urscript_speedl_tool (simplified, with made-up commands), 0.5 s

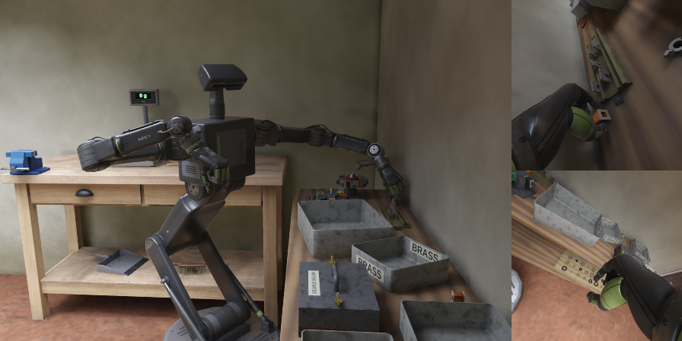R -128 347 1348, -1 100 1, 98 1 -21, 13, tips 15 27 124, 15 67 126, 7 43 74, -10 40 66, -21 39 60. L 581 532 1846, 34 94 2, -6 0 100, 19, tips 15 -23 125, 15 -71 125, 6 -44 74, -10 -40 66, -21 -39 60. Base. Camera 562, 0 21 98, 100 2 0

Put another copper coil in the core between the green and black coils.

right: speedl(in_tool([0.000, 0.000, 0.000, 0.00, 0.00, 0.00]), a=5)
right: rq_move(220)
right: set_thumb([0.000, 0.000, 0.000])
right: set_index([0.000, 0.000, 0.000])
right: set_middle([0.000, 0.000, 0.000])
right: set_ring([0.000, 0.000, 0.000])
right: set_little([0.000, 0.000, 0.000])
left: speedl(in_tool([0.000, -0.001, 0.000, 0.01, 0.00, -0.01]), a=5)
left: rq_move(229)
left: set_thumb([0.000, -0.014, 0.000])
left: set_index([0.000, 0.010, 0.000])
left: set_middle([0.000, 0.000, 0.000])
left: set_ring([0.000, 0.000, 0.000])
left: set_little([0.000, 0.000, 0.000])
set_base([0.000, 0.000, 0.000])
